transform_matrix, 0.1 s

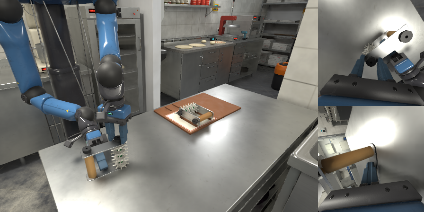R 573 -141 18, 84 -16 -52, -51 10 -86, 0. L 598 -83 127, 1 0 -100, -89 -46 -1, 37. Base. Camera 1068 -338 509, -65 62 -45, 69 72 1
right matrix: -0.187 -0.509 0.840 0.573 -0.982 0.097 -0.159 -0.141 -0.001 -0.855 -0.518 0.018; gripper: 0.000
left matrix: 0.457 -0.889 0.006 0.598 -0.889 -0.457 0.000 -0.083 0.003 -0.005 -1.000 0.127; gripper: 0.037
base: 0.000 0.000 0.000

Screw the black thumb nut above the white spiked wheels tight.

right matrix: -0.184 -0.533 0.826 0.573 -0.983 0.100 -0.155 -0.141 0.000 -0.840 -0.542 0.006
left matrix: 0.459 -0.889 -0.002 0.600 -0.889 -0.459 0.000 -0.083 -0.001 0.002 -1.000 0.126; gripper: 0.022
